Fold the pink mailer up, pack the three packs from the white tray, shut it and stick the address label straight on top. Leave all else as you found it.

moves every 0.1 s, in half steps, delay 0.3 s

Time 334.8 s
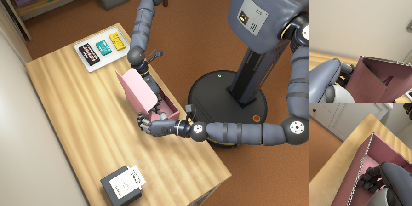C562 R494771409500600498552499415050t516512624i521576625m504578625r487579622l472582609e494710504 L490742375450542576586513550043t515483624i521425626m504425625r488425622l472423610e610707341

L530508471500502494500t500499500
L532506465500496489500t500497500i500500499
L529506462499490485500t500494500i500505499m500501500r500507500l500506500
L525506460498488482500t501488499i500508499m500503500l500507500
L523506462498490482500t501482497i499510498m500505499r500499500l500499500e512438492
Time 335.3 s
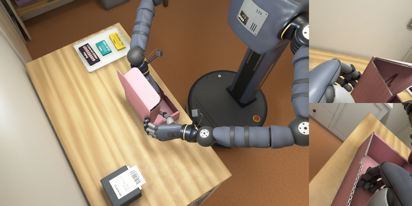C562 R494771409500600498552499415050t516512624i521576625m504578625r487579622l472582609e494710504 L497743370452543576587510548046t515486624i521424626m504425625r488424622l472422610e615705339

L513506475500494489500t500501500i500497500m500499500r500495500e506458496
L502506488
L495506496
hold
R499530504t500508500i500498500m500496500r500496500l500496500 L499502497496498499500t500505500i500496500m500496500r500496500l500496500
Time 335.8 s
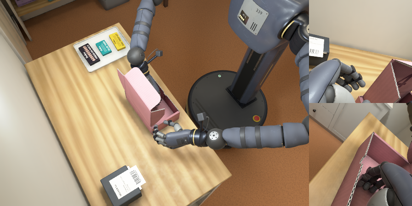C562 R494771409500600498552499415050t516513624i521576625m504578625r487579622l472582609e494710504 L503743362452550572583500556031t515474623i521429625m504427625r488425622l472423610e620691337

R497484503496500500500t501522498i500491499m500492499 L523496496480490503500t500505500i500495500m500495500
R496432505493504508500t502537492i500483497m500488498r500497500 L548490497461484507500m500496500
R502392507483512523500t503540486i500479495m500488497 L564482500452480510500e572484495
R508394524478518530500t499487502i500508501m500504501 L567478508448480508500r500499500e563490498
R494430564484530509500t498473507 L551484534450484496500
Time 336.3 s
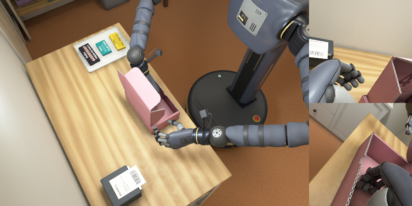C562 R493768409499600498552499415032t516525623i521571625m504573625r487576622l472578609e494709505 L506743361447556564580508559048t515484624i521422625m504421625r488421622l472419610e623690336

R482472561492526493500i500515503 L523496536467492492500
R484498531 L501504520
R497504503 L497506503499500497500
hold
hold
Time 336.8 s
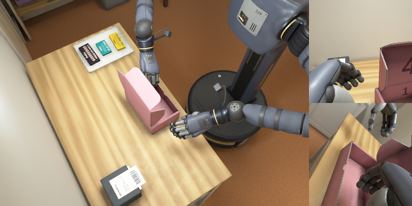C562 R491749419487598487535492407039t515520624i521575625m504575625r487576622l472578609e491698525 L519740365440574530572533561050t515486624i521420625m504421625r488420622l472419610e634684336

hold
L497500501
hold
hold
hold
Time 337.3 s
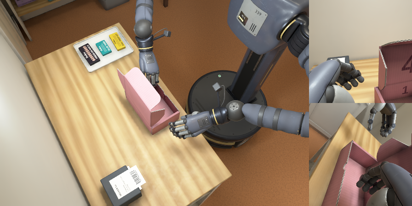C562 R491749419487598487535493407042t515519624i521575625m504575625r487576622l472578609e492698525 L518740365441575530572532561050t515486624i521420625m504421625r487420622l472419610e633684336

hold
R494498517500506496500 L504500512492498497500
R487494536500516489500 L509502527484496492500
R475488557499526478500 L504502563473496481500
R464484568501532468500 L498506597464494470500e379448515
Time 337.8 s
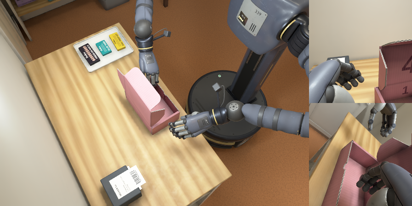C562 R491749419487598488535493407042t515519624i521576625m504575625r487576622l472578609e492698525 L518740365441575530572532561050t515486624i521420625m504421625r487420622l472419610e633684336

R457484559502534460500 L493510611458494463500e339438537
R453486540501532458500 L485514603460494459500e325440563
R455486530501532458500 L451520576474496454500e344450577
R457486529503532456500 L415528545493498450500e371464583
R457484531503530456500 L402548522503498456500
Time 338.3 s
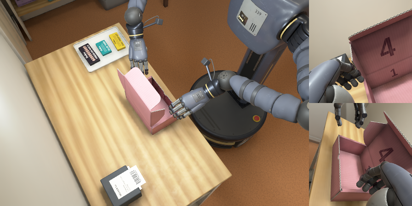C562 R484746434511599489506488401042t515519624i521576625m504575625r487576622l472578609e494698538 L519743385460592503577532555050t515486624i521420625m504421625r487420622l472419610e610674340

R457486531503530458500 L411572505508498467500
R453492517498532459500 L439604492507500481500e441562538
R449498498491532460500 L467618486502500494500
R447506482484532462500 L488590487
R442510472482532463500 L498552493
